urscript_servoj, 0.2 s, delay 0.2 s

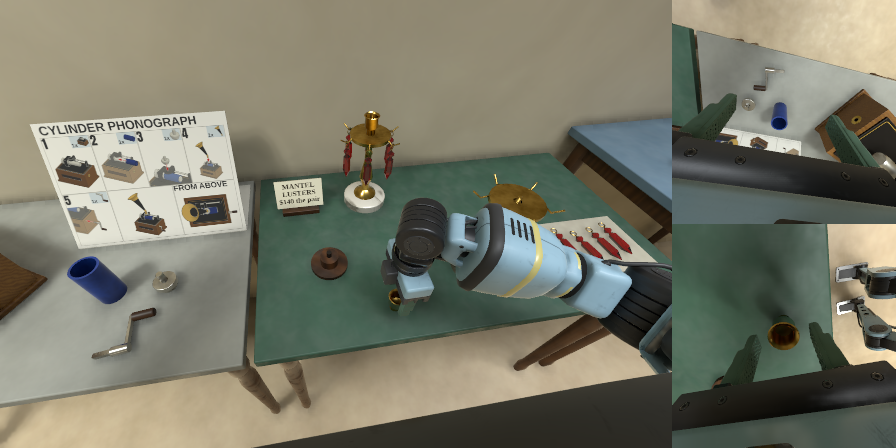R joints 73 39 -66 111 60 -97 -27, 432 -180 55, 0 0 -100, -100 0 0, 60. L joints 136 78 -93 113 -78 106 -143, 399 420 328, 0 0 -100, 0 100 0, 110. Torso joints 437. Base. Camera 175 -12 586, 66 -10 -75, -15 -99 0
servoj([1.2675, 0.6893, -1.1504, 1.9390, 1.0517, -1.6873, -0.4719]) # right
rq_move(116) # right
servoj([2.3668, 1.3643, -1.6193, 1.9733, -1.3614, 1.8443, -2.5033]) # left
rq_move(0) # left
set_torso([0.437])
set_base([0.000, 0.000, 0.0000])

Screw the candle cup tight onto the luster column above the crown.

servoj([1.2397, 0.6829, -1.1678, 1.9068, 1.0149, -1.6468, -0.4895]) # right
set_base([0.000, 0.000, -0.0001])
